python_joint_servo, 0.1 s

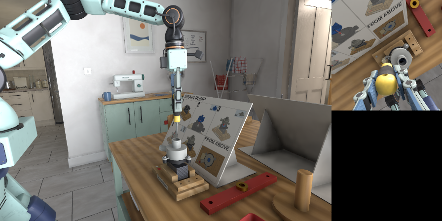R joints -25 44 -55 83 37 72 162, 577 -85 264, 0 0 -100, -28 -96 0, 31. Torso joints 369. Base. Camera 287 -657 374, 39 90 -20, 91 -40 -4
arm.servo_j([-0.436, 0.774, -0.961, 1.452, 0.653, 1.254, 2.831])
arm.gripper.move(0.031)
torso.move(0.369)
base.move(0.000, 0.000, 0.000)

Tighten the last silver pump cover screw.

arm.servo_j([-0.428, 0.752, -0.938, 1.452, 0.625, 1.252, 2.726])
arm.gripper.move(0.022)
